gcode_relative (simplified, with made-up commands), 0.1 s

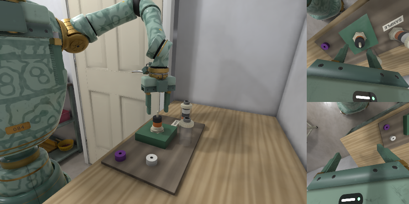R 410 -10 281, 0 0 -100, 0 100 0, 110. L 422 353 130, 0 0 -100, 51 86 0, 56. Base. Camera 748 -65 339, -60 73 -32, 77 64 2

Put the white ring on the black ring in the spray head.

T2 G91 G1 X11.9 Y-18.9 Z-1.0
